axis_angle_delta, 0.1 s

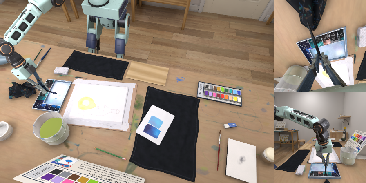R 733 -61 77, 9 33 -94, -99 -5 -12, 8. Base. Camera 1142 615 936, -52 -17 -84, -28 96 -2

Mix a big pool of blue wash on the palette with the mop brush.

position: 0.7 0.1 0.8; rotation: -0.53 -0.50 0.69 9.4; gripper: 0.0
base: 0.0 0.0 0.0
